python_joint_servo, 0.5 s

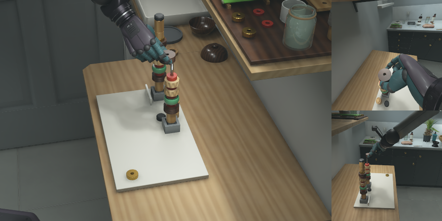R joints -49 35 -31 102 119 -28 -18, 633 134 272, 60 23 -77, 36 -93 0, 24, tips 15 19 124, 16 70 125, 7 45 63, -10 43 56, -22 41 51. Torso joints 766. Base. Camera 815 -1091 1061, -12 78 -62, 99 15 1
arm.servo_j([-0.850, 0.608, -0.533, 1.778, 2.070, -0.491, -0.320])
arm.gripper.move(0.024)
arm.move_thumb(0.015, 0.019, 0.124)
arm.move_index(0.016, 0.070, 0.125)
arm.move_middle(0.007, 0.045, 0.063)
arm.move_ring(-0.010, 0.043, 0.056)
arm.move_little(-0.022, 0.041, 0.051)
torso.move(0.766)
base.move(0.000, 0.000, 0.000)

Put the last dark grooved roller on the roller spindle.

arm.servo_j([-0.842, 0.655, -0.526, 1.725, 2.105, -0.493, -0.336])
arm.gripper.move(0.009)
arm.move_thumb(0.016, 0.034, 0.121)
arm.move_index(0.017, 0.055, 0.122)
arm.move_little(-0.021, 0.041, 0.052)
